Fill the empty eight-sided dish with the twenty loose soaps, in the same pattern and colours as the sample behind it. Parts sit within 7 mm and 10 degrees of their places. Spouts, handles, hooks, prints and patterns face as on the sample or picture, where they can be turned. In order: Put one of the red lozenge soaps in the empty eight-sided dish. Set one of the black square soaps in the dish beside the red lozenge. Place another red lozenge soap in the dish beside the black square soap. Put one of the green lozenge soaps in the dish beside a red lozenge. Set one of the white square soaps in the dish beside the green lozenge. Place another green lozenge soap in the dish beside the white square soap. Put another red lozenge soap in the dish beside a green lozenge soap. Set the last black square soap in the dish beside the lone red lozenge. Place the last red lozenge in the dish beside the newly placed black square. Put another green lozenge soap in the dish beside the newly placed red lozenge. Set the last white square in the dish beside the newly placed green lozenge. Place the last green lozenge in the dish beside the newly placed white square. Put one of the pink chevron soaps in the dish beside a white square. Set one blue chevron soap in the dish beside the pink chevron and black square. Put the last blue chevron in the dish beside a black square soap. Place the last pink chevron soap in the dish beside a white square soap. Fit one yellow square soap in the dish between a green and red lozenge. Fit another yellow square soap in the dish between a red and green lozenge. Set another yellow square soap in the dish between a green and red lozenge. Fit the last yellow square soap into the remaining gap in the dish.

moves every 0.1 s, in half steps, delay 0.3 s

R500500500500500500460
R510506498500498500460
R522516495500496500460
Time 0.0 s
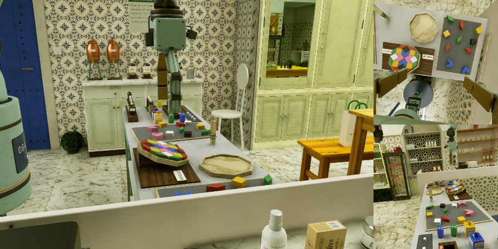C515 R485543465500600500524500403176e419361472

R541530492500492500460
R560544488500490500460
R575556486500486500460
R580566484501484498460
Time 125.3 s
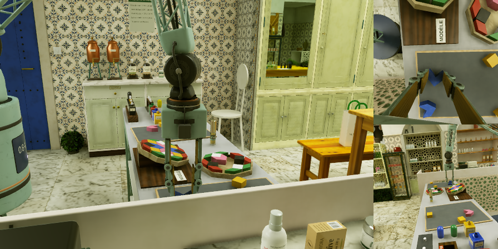C515 R497599446500600500600500507048e461401454

R538456552499524502500
R549480566501530503500
R556498576502534501500
R556500576501534498500
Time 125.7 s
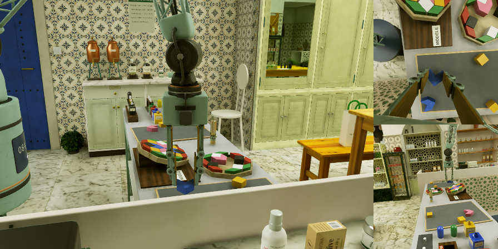C515 R500587450501600500600499499048e456393460

R556500576502534496500
R554500575502536496500
R553500577503536499500
R555500578503534499500
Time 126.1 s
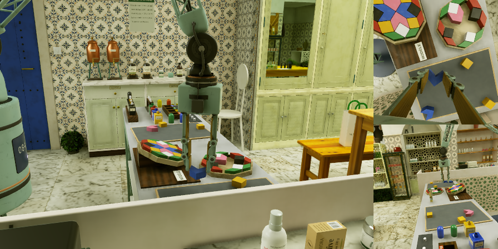C515 R511586466499600499597501474048e460396472

R556502576502534496500
R556500576502534496500
R556498576502534496500
R554500575502534496500
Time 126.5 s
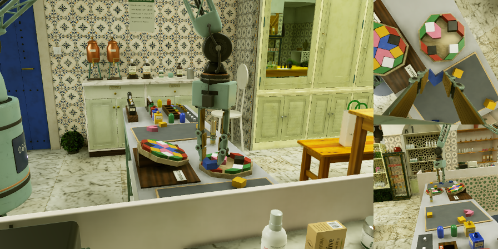C515 R523586482499600499586501450048e464401484

R554502575502534496500
R554502575503534497500
R549508566503532499500
R541516556501526498500
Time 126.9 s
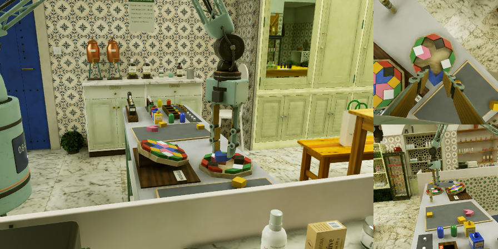C515 R534586498499600499571500429048e467406494

R528520539502518496500
R516522523502510496500
R507516510
R503510503
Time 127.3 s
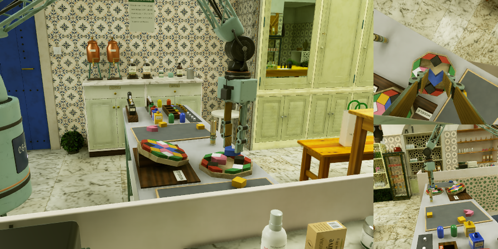C515 R544588512499600499554500416048e471413502

R500506500
hold
hold
hold
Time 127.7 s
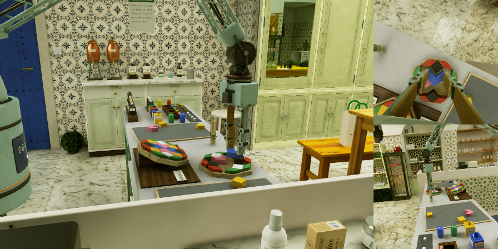C515 R546591514500600500551500414048e472415503

R501510498
R501520498500502500500
R504526500
R505522502
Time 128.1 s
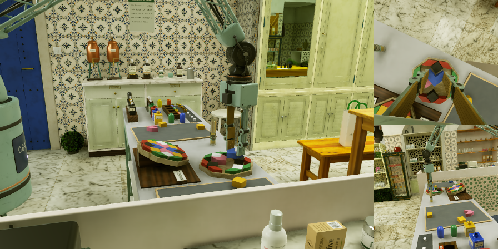C515 R546592514500600500551500414048e472416502

R505520502
R502518501
R500514500
R500508500
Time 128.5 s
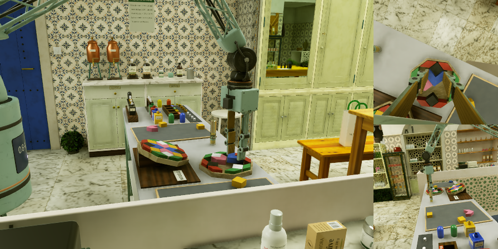C515 R546597514500600500550500414048e475420503

R500504500
R500502500500500500510
R500504500500500500505
hold
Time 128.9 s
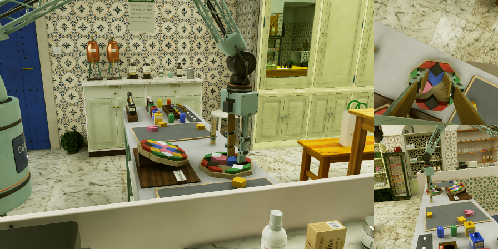C515 R547599514500600500550500414048e475421503

hold
hold
hold
hold
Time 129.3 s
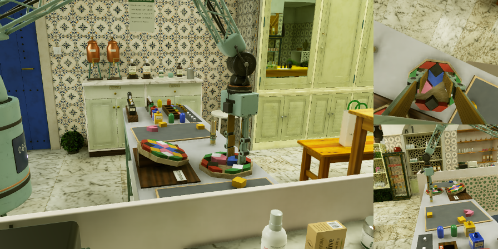C515 R547600514500600500550500414054e476421503

R500482500
R499464497
R489444480
R478442457500500500510
R464454429
R454476409501502503500
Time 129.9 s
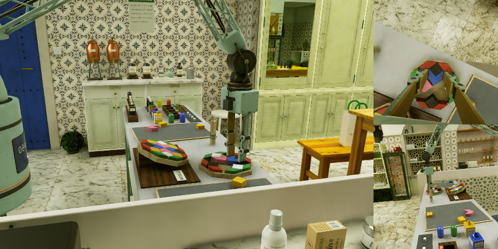C515 R546595513500600500550500414054e473416502

R448496397
R447498395499502502500
R446500396
R447500395
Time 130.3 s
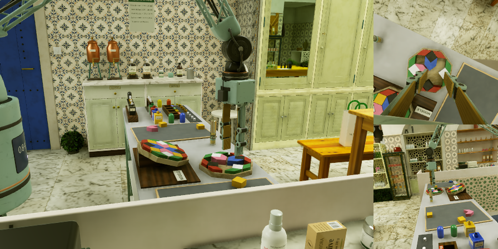C515 R538587497501600500550500413064e467406490

R447500395498502504500
R449500395
R448500397
R448500397497502503500
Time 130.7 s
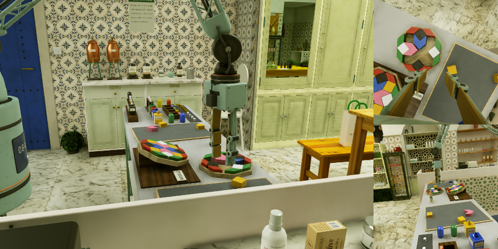C515 R527587475501600501549500413064e464401475

R448500397
R449502395497502501500
R447502395497502501500
R446500396
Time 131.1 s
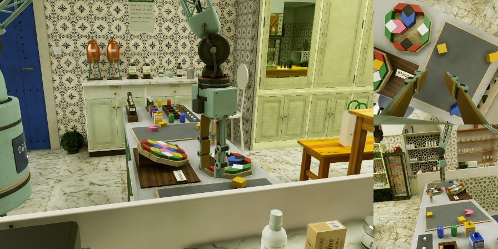C515 R516587453501600501548500412064e459398459

R448500397497502503500
R450500398
R455506411498502504500
R464510429
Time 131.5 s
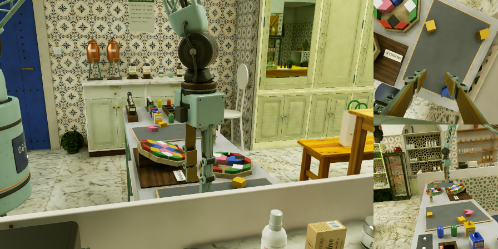C515 R504587431501600501547500412064e454395443

R478518453
R486520472
R494516489
R498512495
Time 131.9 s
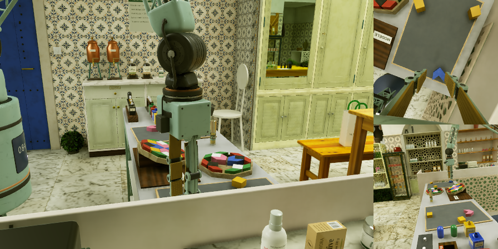C515 R496588414500600502546501411064e450397431

R500506500
R502504501498502499500
hold
R500500500
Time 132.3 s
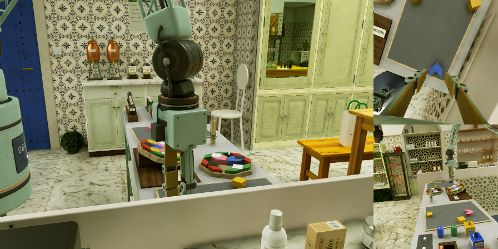C515 R494591411500600501546501411064e451399430

hold
hold
R500516500
R500530500
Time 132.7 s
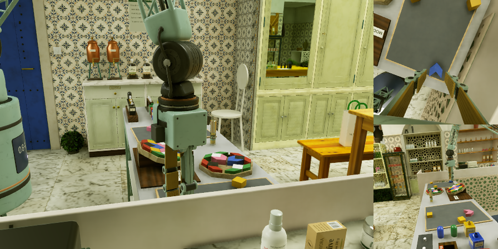C515 R494591411500600500546500411064e451398430

R500536500
R500528500
R500518500
R500510500
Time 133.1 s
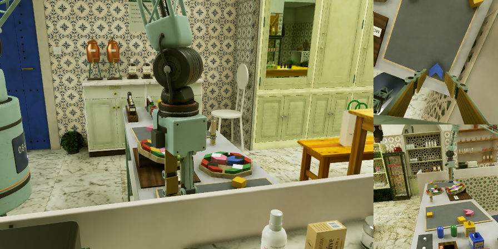C515 R494596411500600500546500411064e454402429

hold
R500500500500498500460
R500500500500498500460
R500500500500500500460
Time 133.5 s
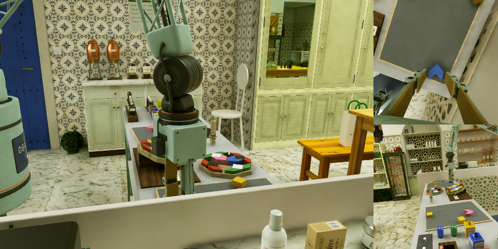C515 R494599411500600500546500411064e455404428

hold
R500500500500500500460
R500500500500500500490
R500500500500500500490
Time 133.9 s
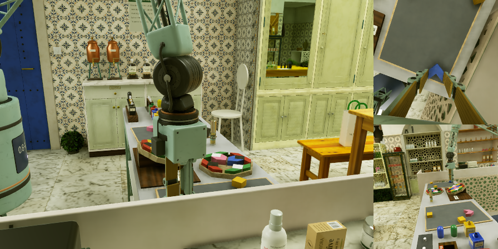C515 R494599411500600500546500411049e455404428

R500500500500500500490
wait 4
R500482500
R501464503
R505444518
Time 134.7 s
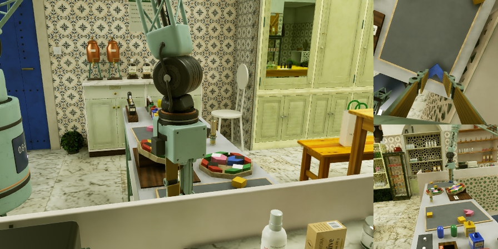C515 R494599411500600500546500411048e455404428

R514440537
R527454567
R537478594499498502500
R541498604
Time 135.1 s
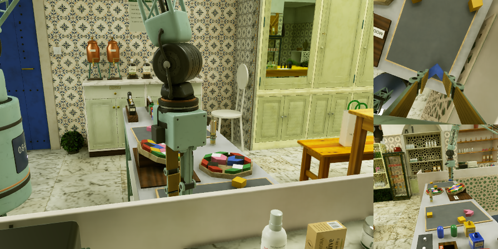C515 R496589415501600500546500411048e451396433

R540500606502498501500
R540500606
R540500606505496498500
R540500606
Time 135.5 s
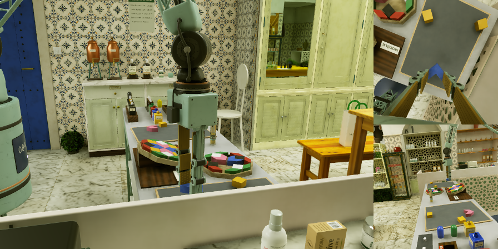C515 R504586435499600498547499412048e455395450

R541502604
R540502606503498499500
R538500605
R540498606
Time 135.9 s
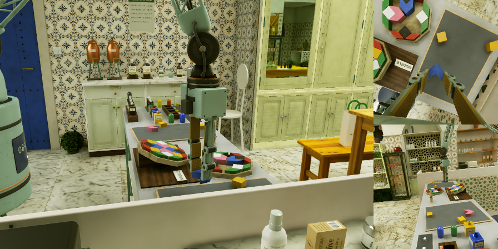C515 R512586458500600499548499412048e459396465

R540500606
R541502604503498497500
R538504601
R534508590503498497500
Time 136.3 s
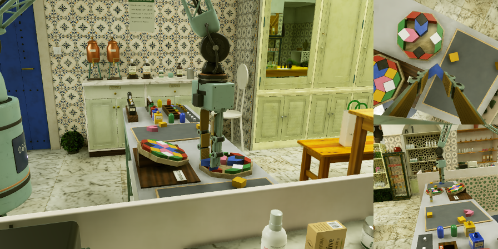C515 R520586480499600499549499413048e462399481

R530514575503498499500
R519520550
R512522527
R504518511
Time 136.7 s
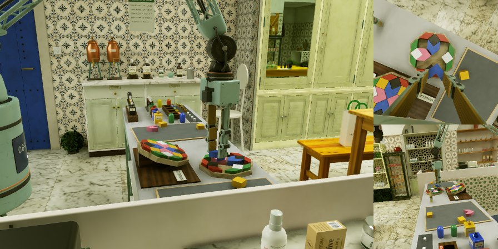C515 R528588499499600498550499414048e465403494

R501510503
hold
R501502498
R500502500
